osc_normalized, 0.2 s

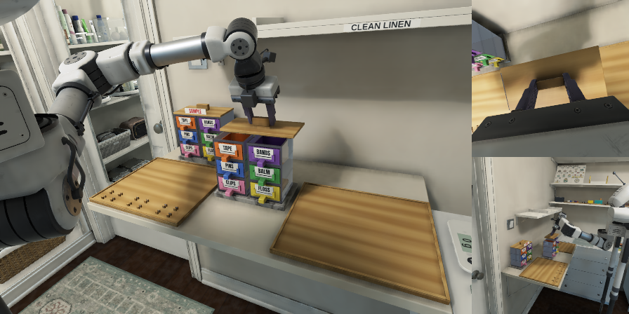R 744 -138 236, 43 0 -90, 0 -100 0, 49. Base. Camera 89 -408 456, 80 43 -42, 45 -89 -8

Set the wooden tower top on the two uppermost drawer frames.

[-0.019, 0.111, -0.021, 0.000, 0.000, 0.000, 0.31, 0.000, 0.000, 0.000]
